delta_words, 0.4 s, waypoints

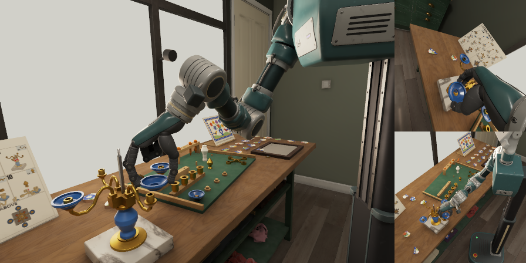R -95 174 418, -1 100 3, -100 -1 -2, 50, tips 15 14 124, 24 79 125, 6 79 125, -10 42 56, -22 42 51. Base. Camera 399, -1 19 98, 100 4 0

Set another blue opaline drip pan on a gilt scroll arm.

R left 9 down 4 near 11 tipaway 0 close 15t501515498i499492499m500492499r500500500l501500500 B500500500
